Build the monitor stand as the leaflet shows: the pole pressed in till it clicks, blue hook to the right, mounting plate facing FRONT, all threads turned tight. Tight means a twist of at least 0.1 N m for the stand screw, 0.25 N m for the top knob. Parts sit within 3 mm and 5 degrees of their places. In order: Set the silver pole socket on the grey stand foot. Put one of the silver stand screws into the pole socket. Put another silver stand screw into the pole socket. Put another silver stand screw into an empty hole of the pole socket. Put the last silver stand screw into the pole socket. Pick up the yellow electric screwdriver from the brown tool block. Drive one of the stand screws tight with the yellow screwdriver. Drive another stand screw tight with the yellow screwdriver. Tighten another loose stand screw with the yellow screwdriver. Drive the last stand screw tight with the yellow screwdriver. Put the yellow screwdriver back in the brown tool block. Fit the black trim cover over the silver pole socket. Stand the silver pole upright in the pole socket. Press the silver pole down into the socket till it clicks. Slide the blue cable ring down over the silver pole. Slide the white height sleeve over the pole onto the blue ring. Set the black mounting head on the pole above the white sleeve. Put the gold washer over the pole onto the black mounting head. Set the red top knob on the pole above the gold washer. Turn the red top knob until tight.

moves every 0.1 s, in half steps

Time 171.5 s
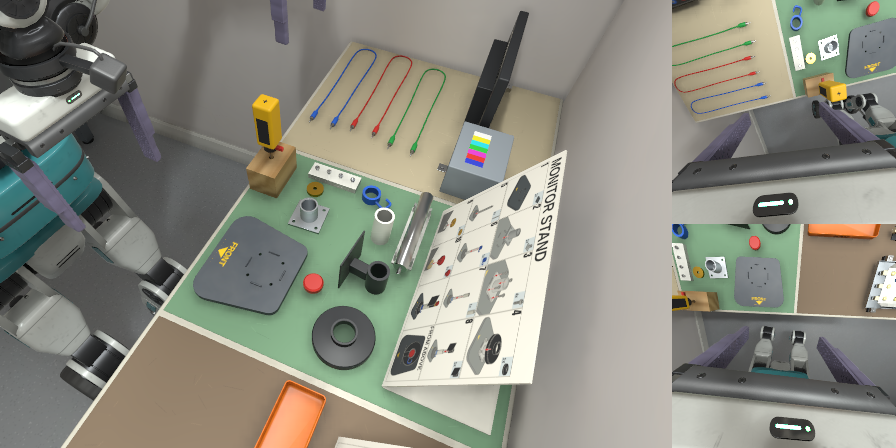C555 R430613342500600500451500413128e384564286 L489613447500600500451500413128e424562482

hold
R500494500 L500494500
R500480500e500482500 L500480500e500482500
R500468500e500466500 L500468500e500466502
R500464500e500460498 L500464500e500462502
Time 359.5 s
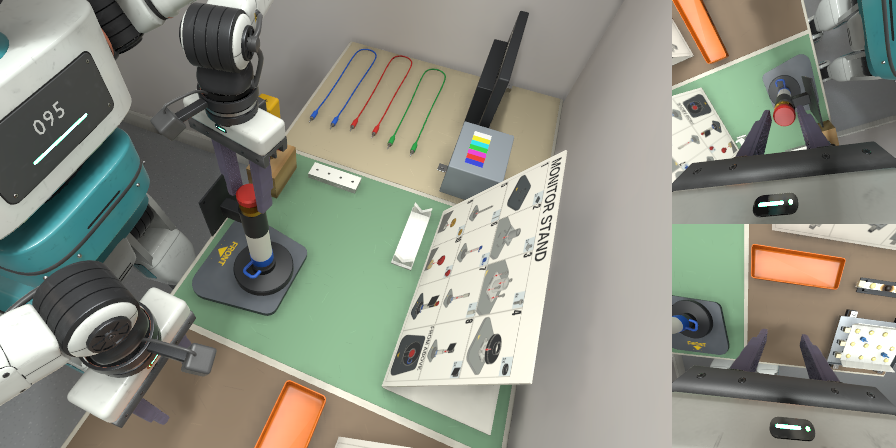C555 R452650286500600500459500409062e397571235 L472631353500600500418500557049e483566428

L500500500500392500500
L500500500500392500500e488474500
L500500500500392500500
L500500500500392500500
L500500500500392500500e486472500
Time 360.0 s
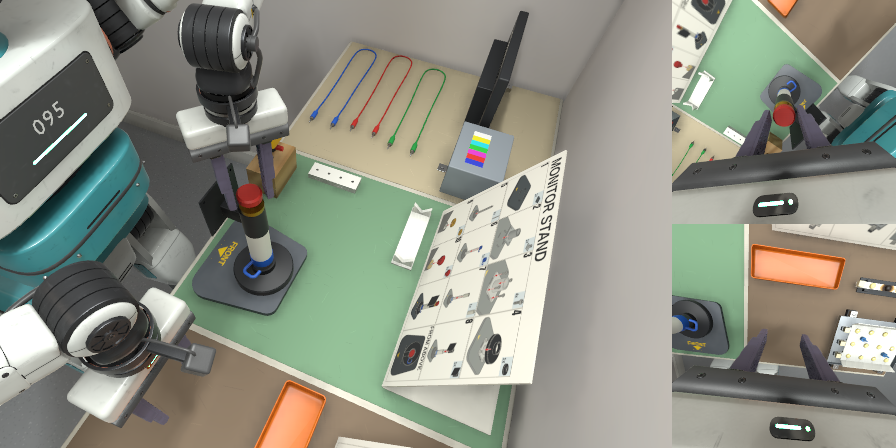C555 R452650286500600500459500409062e397571235 L471631353501600500409500459049e480560428

L500500500500392502500
L500498500500392500500e482470499
L500498500500390500500
L500500500500392500500e480470499
L500500500500392500500
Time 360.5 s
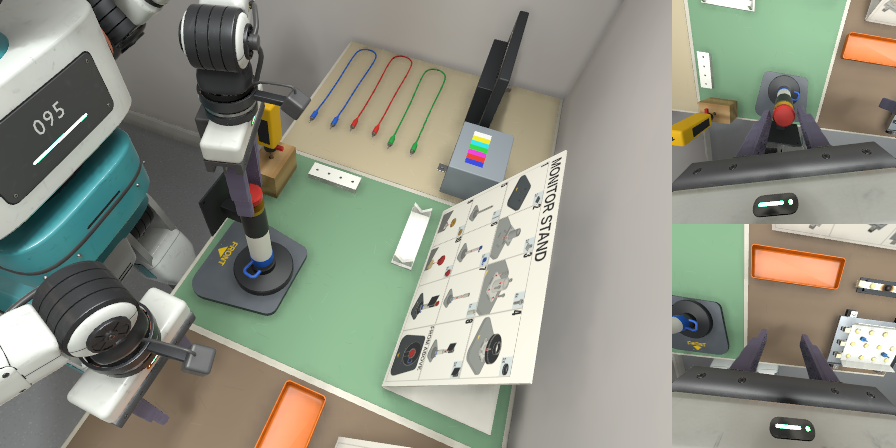C555 R452650286500600500459500409062e397571235 L471631353500600500498500400049e475551427

L500500500500392500500
L500500500500392500500e476468496
L500500500500416500500
L500500500498460500500
L500500500
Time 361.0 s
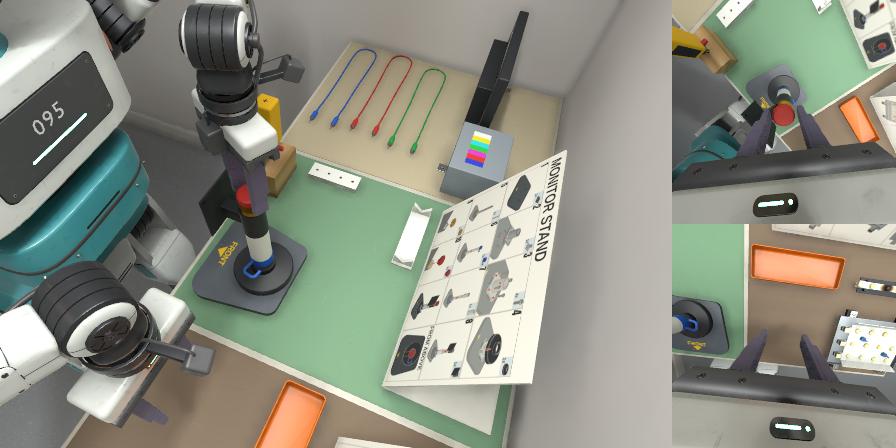C555 R452650286500600500459500409062e397571235 L472631353500600500563500422049e470545426

L500500500500500500500
L500500500500500500460
L500500500500500500460
L500500500500502500460
hold
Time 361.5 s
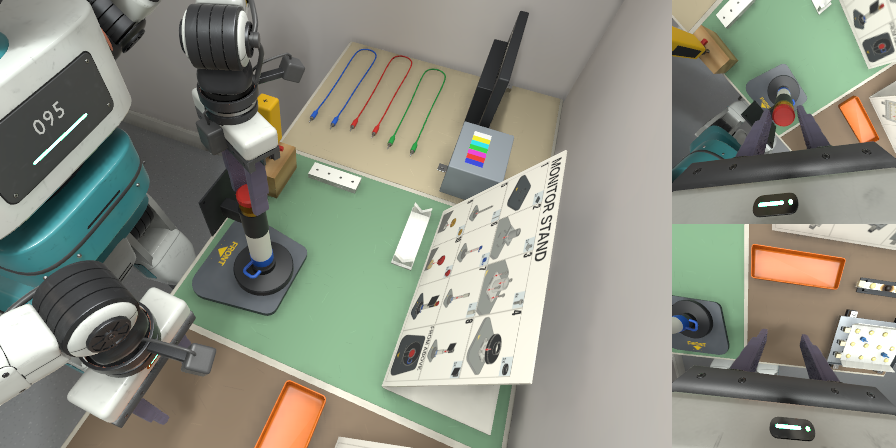C555 R452650286500600500459500409062e397571235 L471631353500600500562500422040e470545426

L500500500500500500500
L500500500500500500490
L500500500500500500490
L500500500500500500490
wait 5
L500500500500546500500
L500500500500590500500e520524503
L500500500500606500500
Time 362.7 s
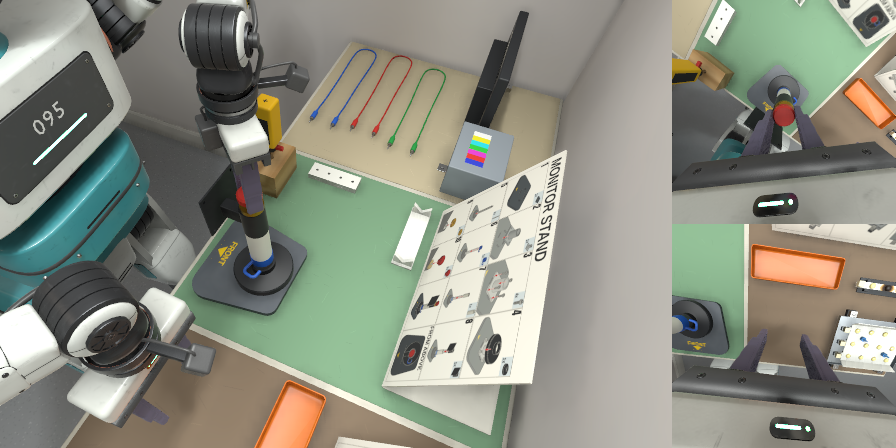C555 R452650286500600500459500409062e397571235 L471631353500600500533500406039e473548427

L500500500500608500500
L500500500500608500500e520530501
L500500500500608500500
L500500500500608500500e516526501
L500500500500608500500
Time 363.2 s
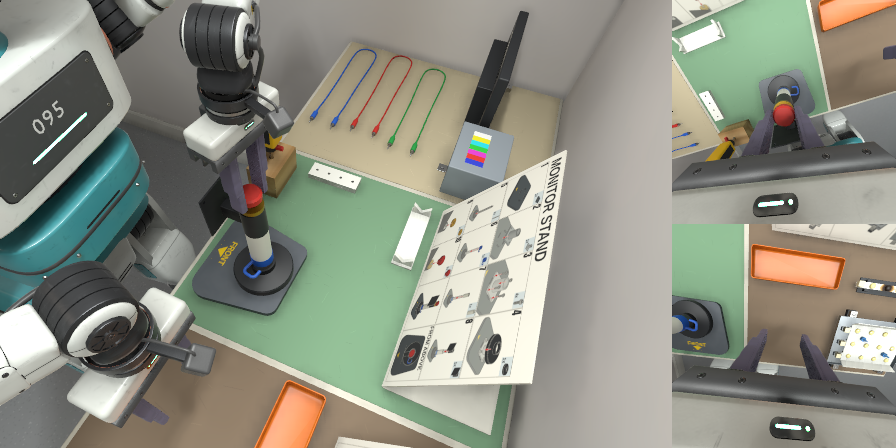C555 R452650286500600500459500409062e397571235 L471631353500600500437500423039e478556428

L500500500500610500500
L500500500500610500500e512526498
L500500500500608500500
L500500500500608500500
L500500500500608500500e511522498
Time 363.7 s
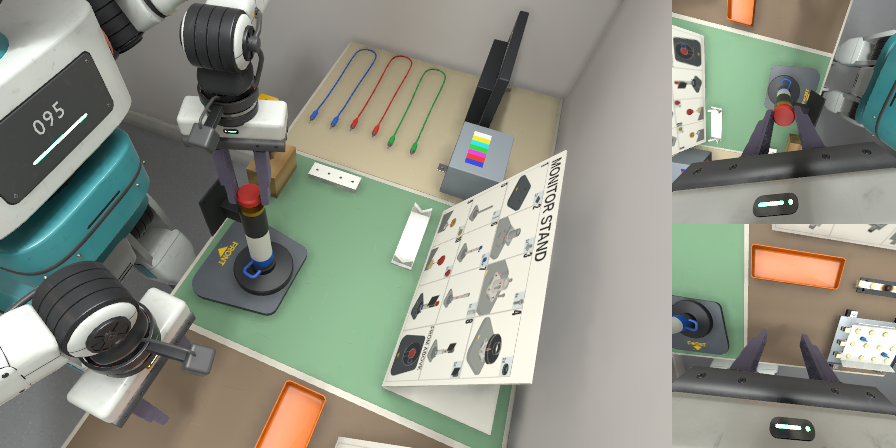C555 R451650286500600500459500409062e397571235 L471631353500600500400500504039e482564428

L500500500500608500500
L500500500500608500500e508520499
L500500500500608500500
L500500500500608500500
L500500500498610500500e508522499
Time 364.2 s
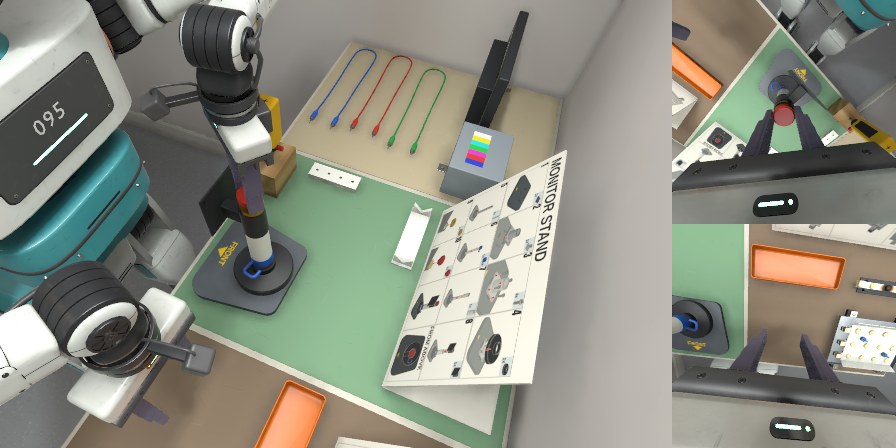C555 R452650286500600500459500409062e397572235 L471631353500600500461500592039e485570427

L500500500498610500500
L500500500500608500500
L502500500500608500500e505516497
L500500500500608500500
L500500500500608500500
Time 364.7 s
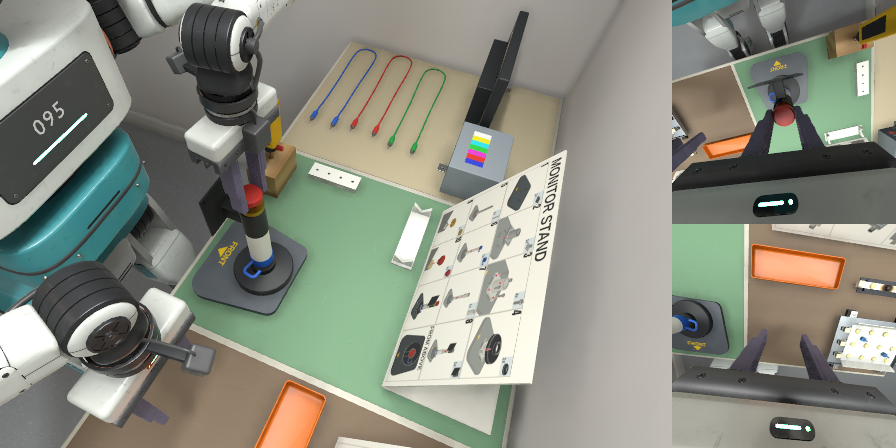C555 R451650286500600500459500409062e397571235 L471631353500600500559500581039e487576426

L500500500500608500500e505518495
L500500500500608500500
L500500500500602500500
L500500498500564500500
hold
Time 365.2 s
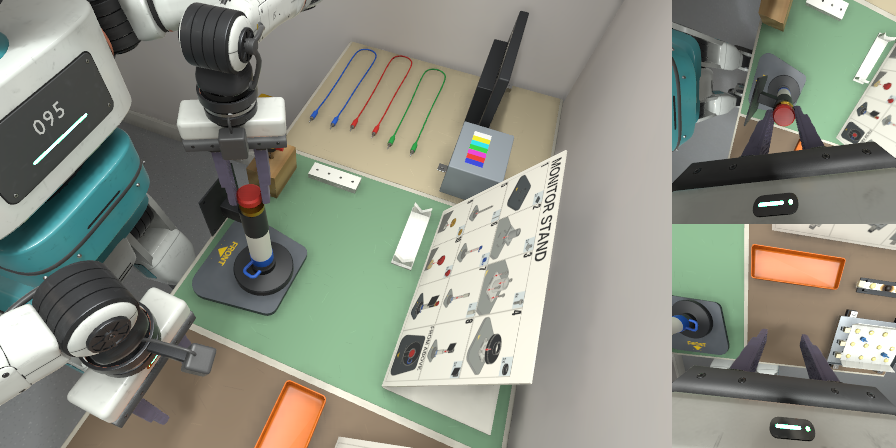C555 R452650286500600500459500409062e397571235 L471631353500600500600500506039e488581424

hold
hold
L500500500500500500510
hold
hold
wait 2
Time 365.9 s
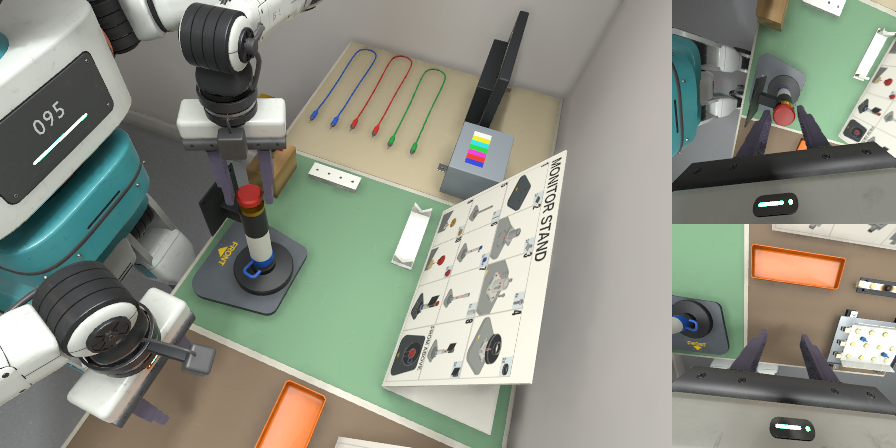C555 R452650286500600500459500409062e397571235 L471631353500600500600500505049e488581424

hold
L500500500500476500500e497488504
L500500500500432500500
L500500500500402500500
L500500500500394500500e495480505
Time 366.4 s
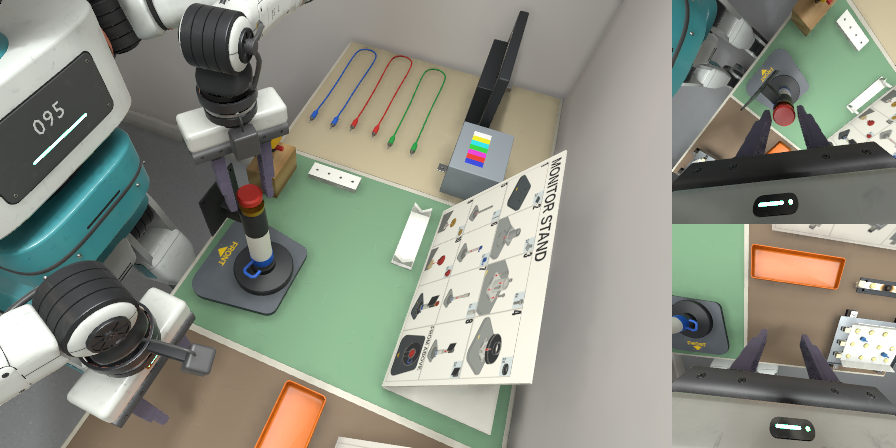C555 R452650286500600500459500409062e397571235 L471631353500600500588500547049e487578425

L500500500500392500500
L500500500500392500500
L500500500500392500500e495482507
L500500500500392500500
L500500500500392500500e493478507
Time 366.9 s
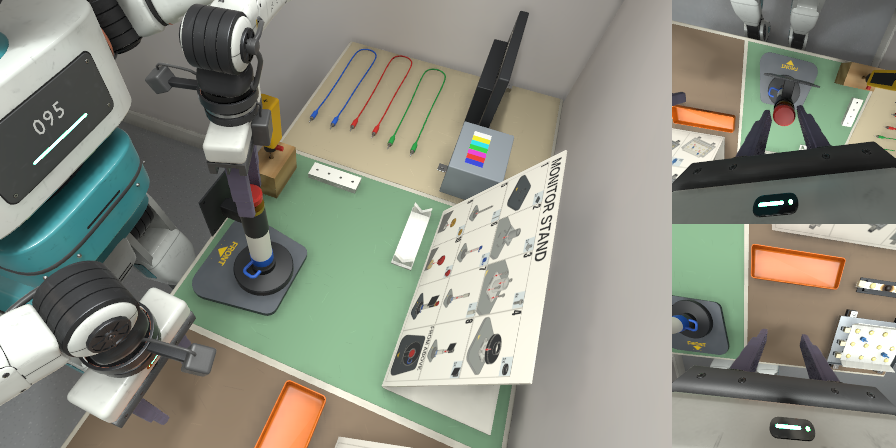C555 R452650286500600500459500409062e397571235 L471631353500600500496500600049e486573426

L500500500500392500500
L500500500500390500500e491476505
L500500500500392500500
L500498500500392500500
L500500500500392500500e489474504
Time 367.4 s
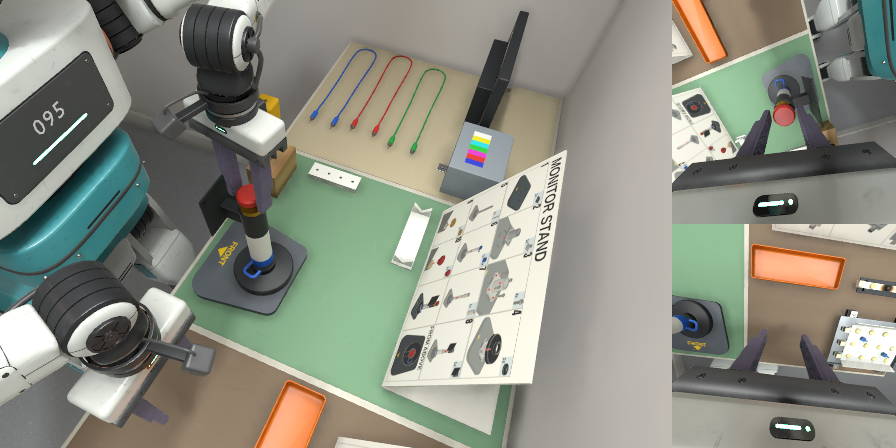C555 R452650286500600500459500409062e397571235 L471631353500600500418500557049e484567427

L500500500500392500500
L500500500500392500500
L500500500500392500500e488474502
L500500500500392500500
L500498500500392500500e486472500
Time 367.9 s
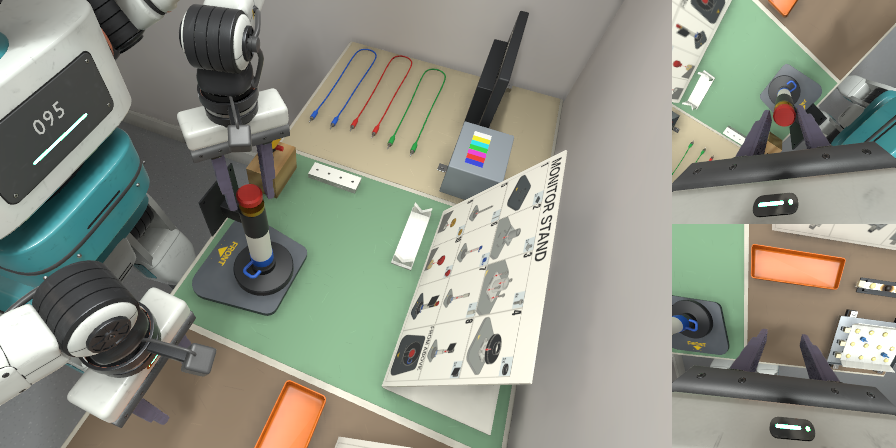C555 R452650286500600500459500409062e397571235 L472631353500600500409500459049e480560428

L500500500500392500500
L500500500500392500500e484470499
L500500500500392500500
L500500500500392500500e480470499
L498500500500392500500
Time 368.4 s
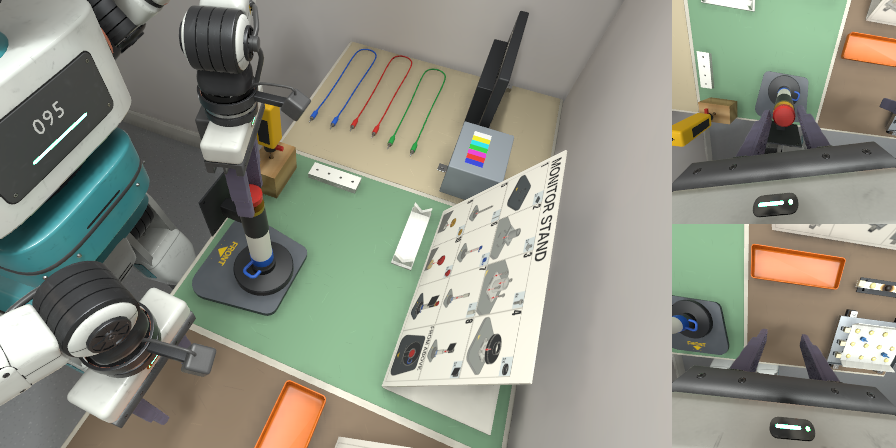C555 R451650286500600500459500409062e397571235 L472631353500600500498500400049e476552427

L500498500500392500500
L500500500498392500500e476468496
L500500500498416500500
L500500500500460500500
hold
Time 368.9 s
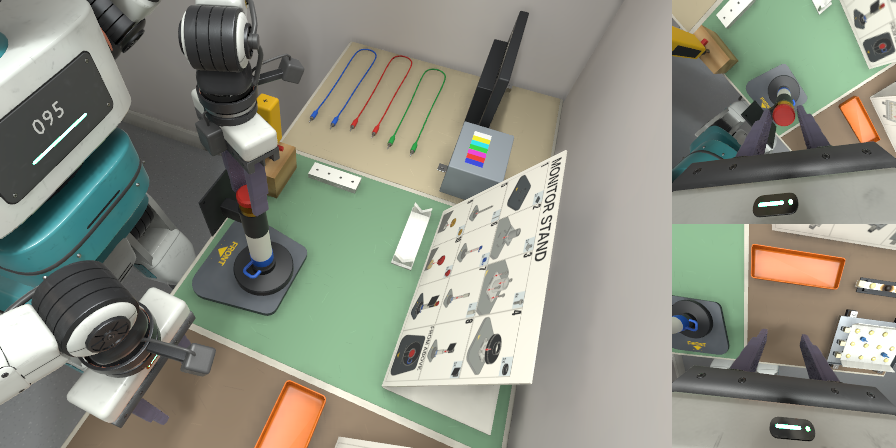C555 R452650286500600500459500409062e397571235 L471631353500600500563500422049e471545426

hold
L500500500500500500460
L500500500500500500460
L500500500500500500460
hold
hold
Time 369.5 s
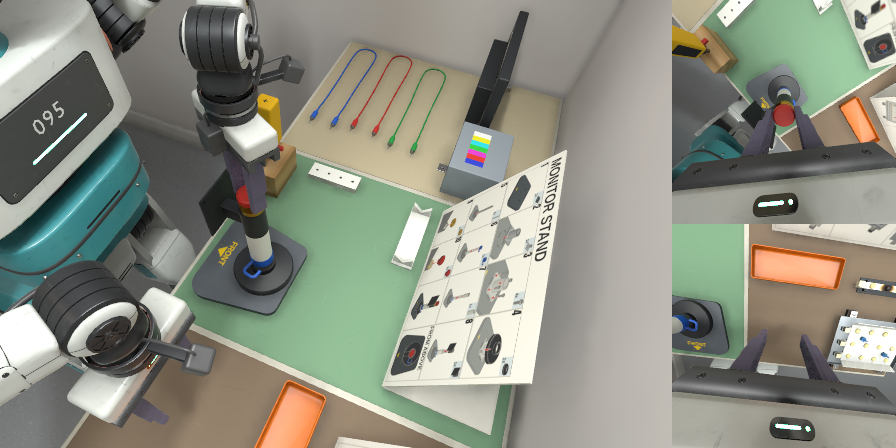C555 R452650286500600500459500409062e397571235 L471631353500600500563500422038e471545426

L500500500500502500490
L500500498500502500490
L500500500500500500490
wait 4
L500500498500546500500
L500500498500592500500e519526507
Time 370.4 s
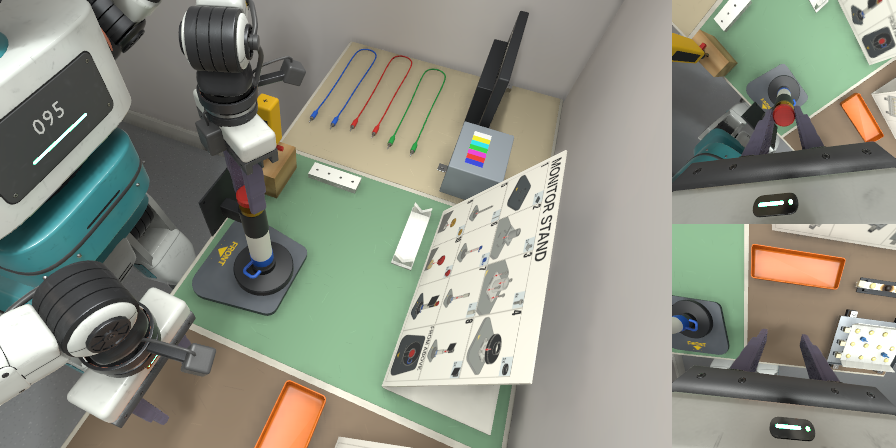C555 R452650286500600500459500409062e397571235 L471631353500600500559500419038e472547426

L500500500500606500500
L500500500500608500500
L500500500500608500500e519528505
L500500500500608500500
L500500500500608500500
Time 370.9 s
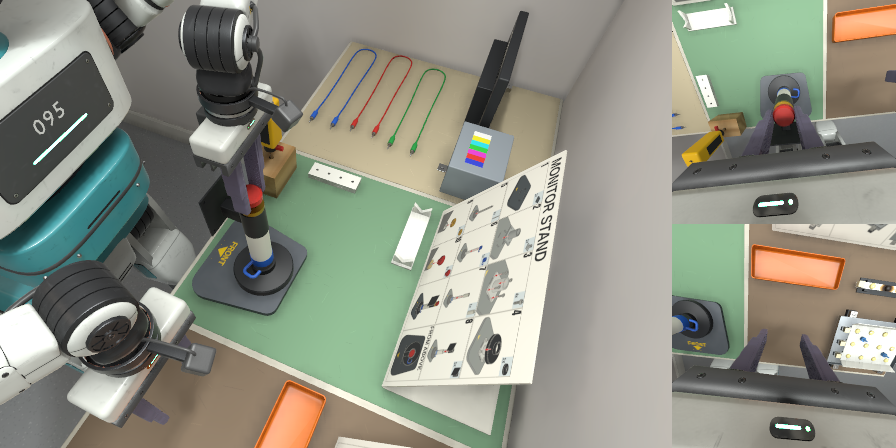C555 R452650286500600500459500409062e397571235 L471631353500600500463500407038e478555428

L500500500500608500500e514526500
L500500500500608500500
L500500500500608500500
L500500500500608500500e512524498
L500500500500608500500
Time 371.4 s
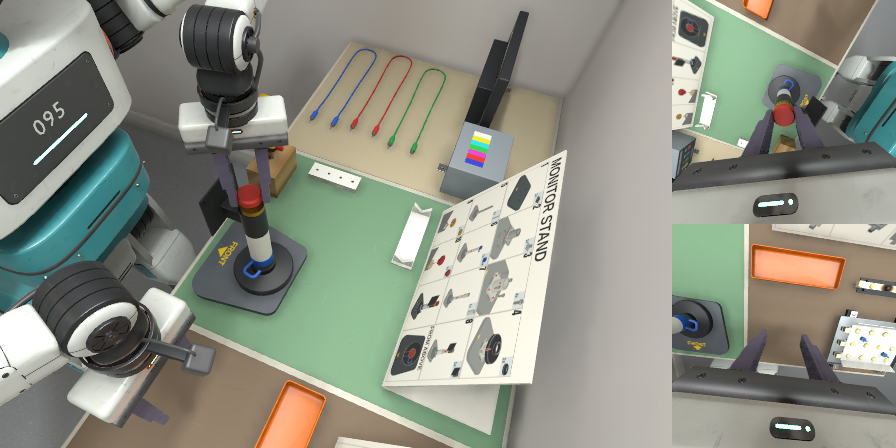C555 R452650286500600500459500409062e397571235 L471631353500600500401500483038e482563428

L500500500500610500500e511522498
L500500500500610500500
L500500500500608500500
L500500500500608500500e507518497
L500500500500608500500
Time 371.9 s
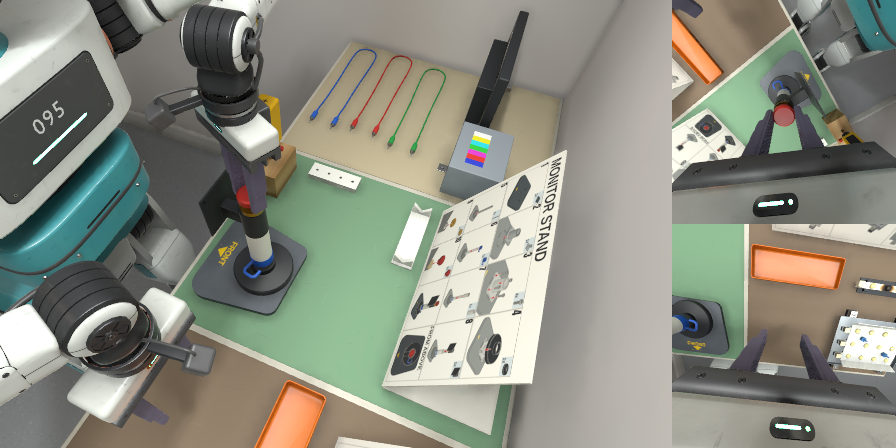C555 R452650286500600500459500409062e397571235 L471631353500600500443500582038e484569427

L500500500500608500500
L502500500500608500500e507520495
L502500500500608500500
L500500500500608500500
L500500500500610500500e505518495
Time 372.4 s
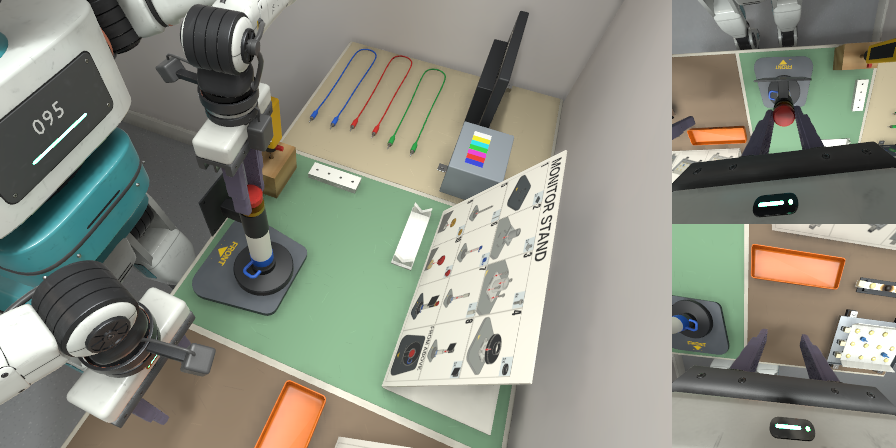C555 R451650286500600500459500409062e397571235 L471631353500600500541500591038e487576426

L500500500500610500500
L500500500500608500500
L500500500500608500500e505516497
L500500500500600500500
L500500498500562500500
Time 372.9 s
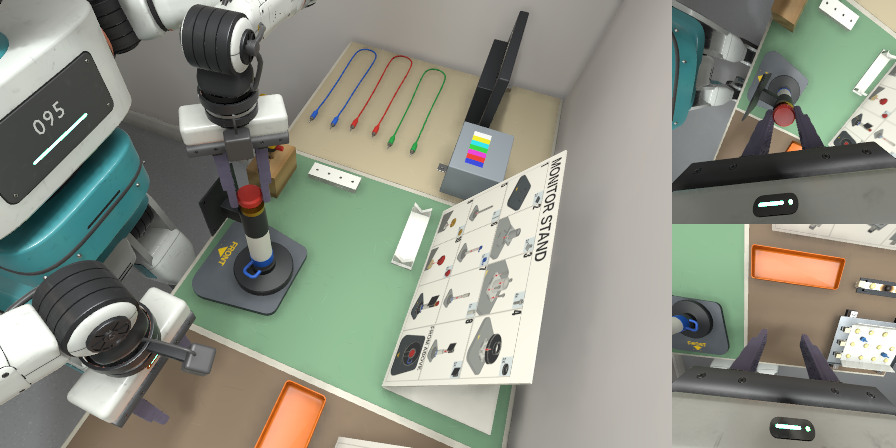C555 R452650286500600500459500409062e397571235 L471631353500600500599500515038e488580425

L500500498500522500500
hold
hold
L500500500500500500510
hold
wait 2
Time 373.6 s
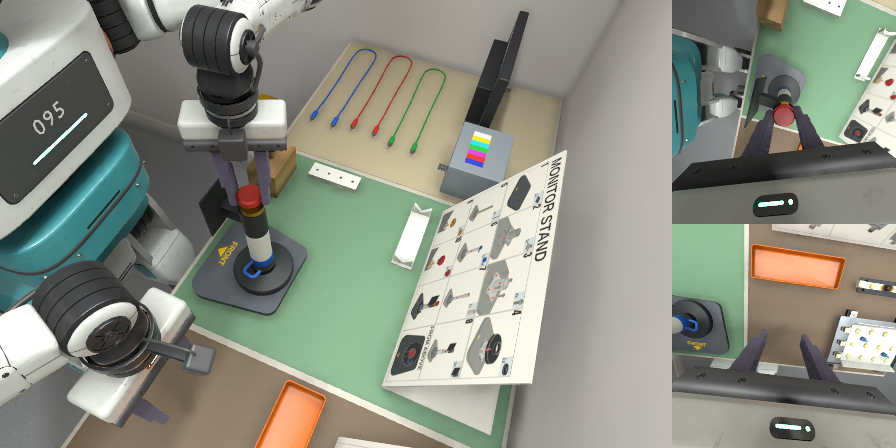C555 R452650286500600500459500409062e397571235 L471631353500600500600500505040e488581424

hold
hold
L500500500500476500500
L500500500500432500500e497486506
L500500500500402500500
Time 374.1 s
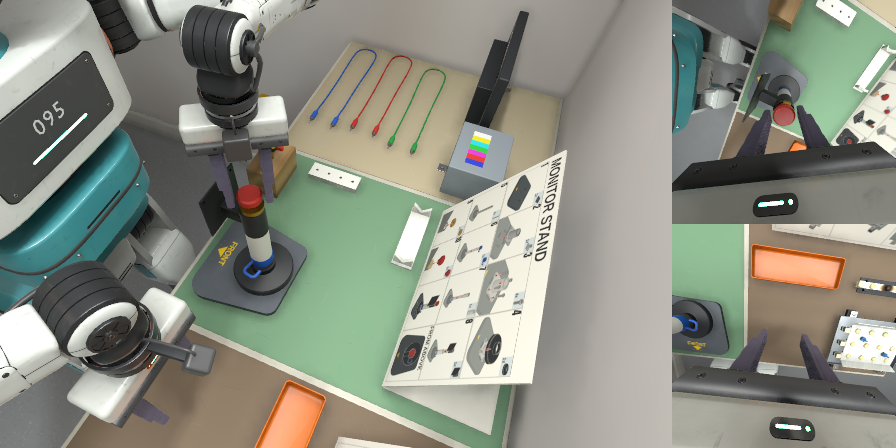C555 R452650286500600500459500409062e397571235 L471631353500600500596500528048e488579425

L500500500500394500500
L500500500500392500500e495480507
L502500500500390500500
L500500500500392500500
L500500500500392500500e493478505
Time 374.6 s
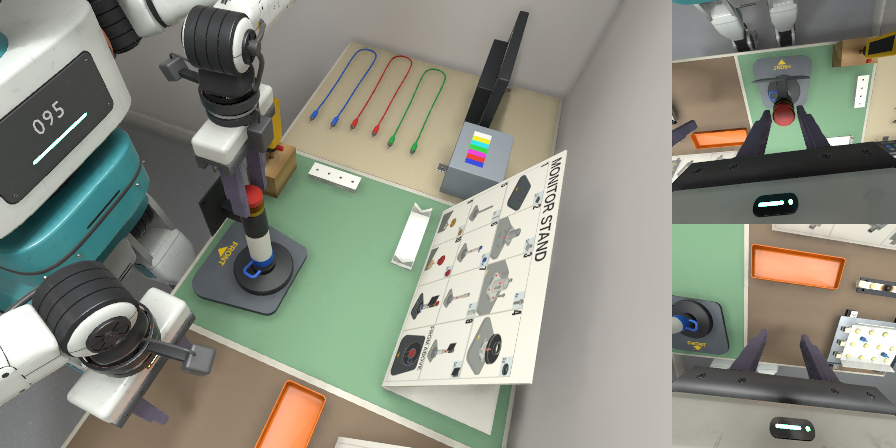C555 R452650286500600500459500409062e397571235 L472631353500600500526500597048e486575426

L500498500500392500500
L500498500500392500500
L500500500500392500500e491476503
L500500500500392500500
L500500500500392500500e489474502
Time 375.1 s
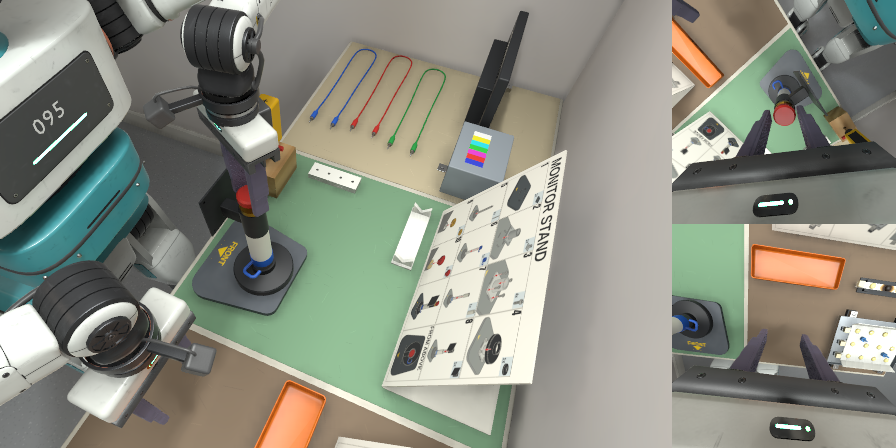C555 R452650286500600500459500409062e397571235 L472631353500600500431500572048e484568427

L500500500500392500500
L500500500500392500500
L498500500500392500500e488474500
L500500500500392500500
L500500500500392500500e488474500
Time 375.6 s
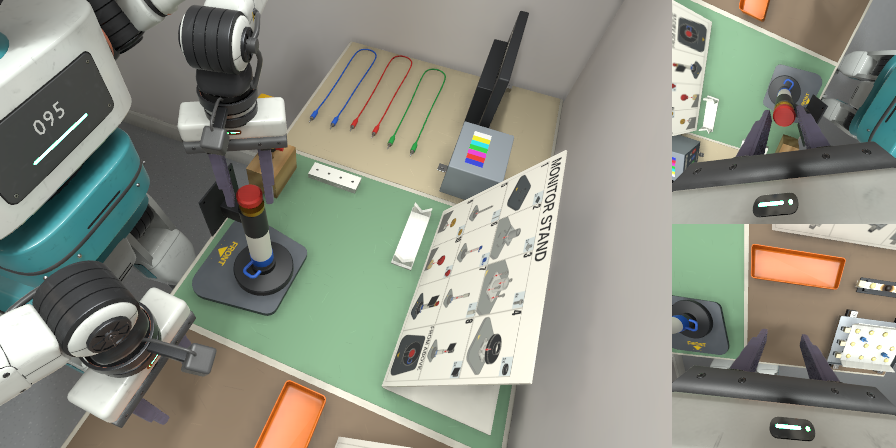C555 R451650286500600500459500409062e397571235 L472631353501600500402501478048e481562428

L500500500500392502500
L500500500500392502500e484472499
L500500500500392500500
L500498500500392500500
L500500500500392500500e482470497
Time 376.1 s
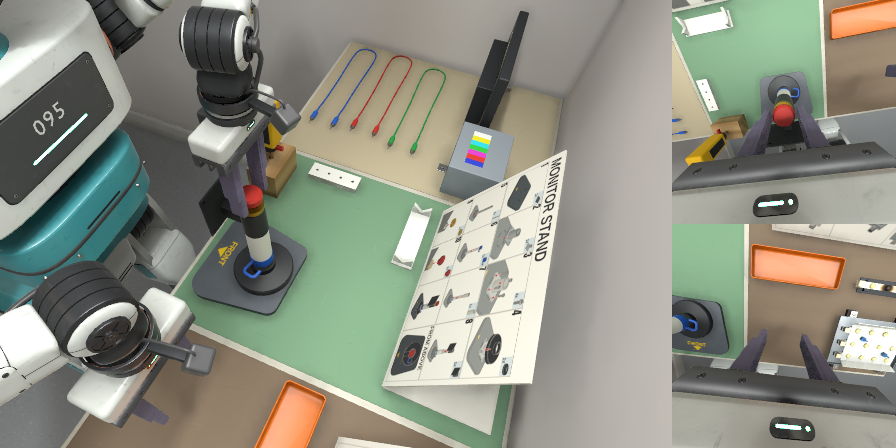C555 R451650286500600500459500409062e397572235 L471631353500600500468500405048e477555428

L500500500500392500500
L500500500500392500500
L500500500500392500500e476468496
L500500500500416500500
L500498500500460500500
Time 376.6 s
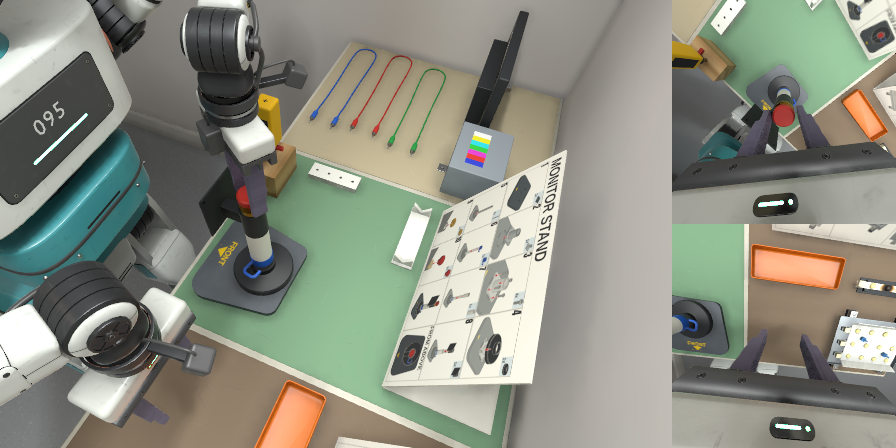C555 R451650286500600500459500409062e397572235 L472631353500600500559500419048e472546426

L500500500
hold
L500500500498500500460
L500500500500500500460
L500500500500500500460
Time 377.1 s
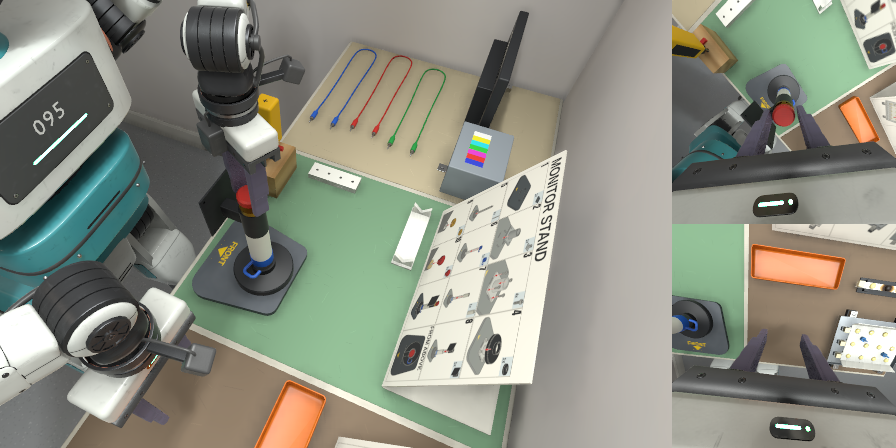C555 R452650286500600500459500409062e397571235 L472631353500600500563500422048e471546426

hold
hold
L500500500500502500490
L500500500500502500490
L500500500500500500490
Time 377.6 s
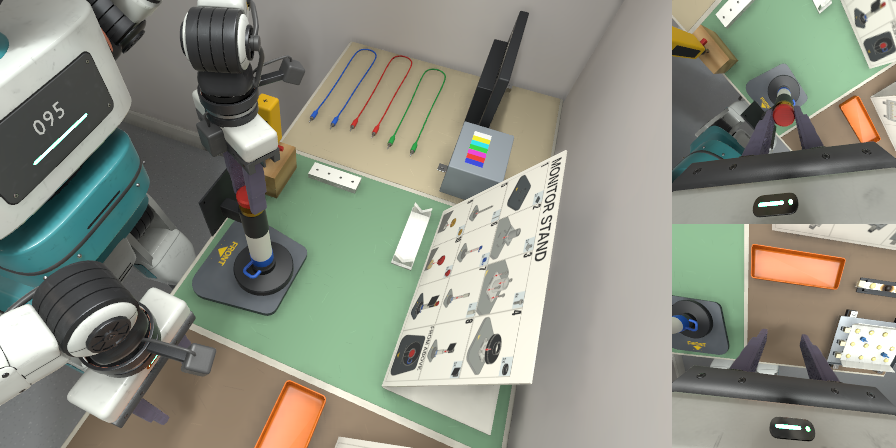C555 R452650286500600500459500409062e397571235 L471631353500600500562500422038e471546426

hold
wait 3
L500500500500544500500
L500500500500588500500e519524505
L500500500500604500500
L500500500500604500500
